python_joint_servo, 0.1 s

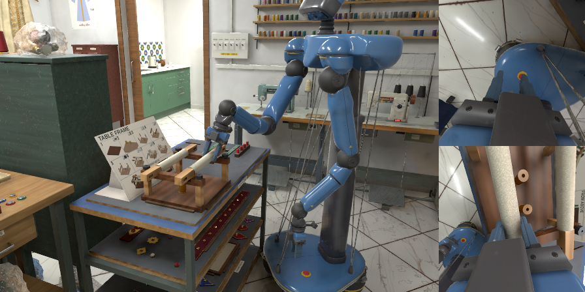R joints -40 40 81 -10 -101 -25, 581 160 946, 36 9 -93, 83 -48 27, 37. L joints -2 -23 69 0 -46 2, 175 213 457, 0 0 -100, 0 -100 0, 38. Torso joints 612. Base. Camera 710 1542 1436, -12 -95 -30, -99 12 0
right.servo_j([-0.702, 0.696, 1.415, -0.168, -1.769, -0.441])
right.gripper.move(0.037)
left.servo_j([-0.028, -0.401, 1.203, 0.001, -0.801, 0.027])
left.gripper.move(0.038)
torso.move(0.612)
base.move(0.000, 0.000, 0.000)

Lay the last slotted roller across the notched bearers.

right.servo_j([-0.704, 0.708, 1.383, -0.170, -1.770, -0.440])
right.gripper.move(0.000)
left.servo_j([-0.025, -0.400, 1.202, 0.002, -0.801, 0.024])
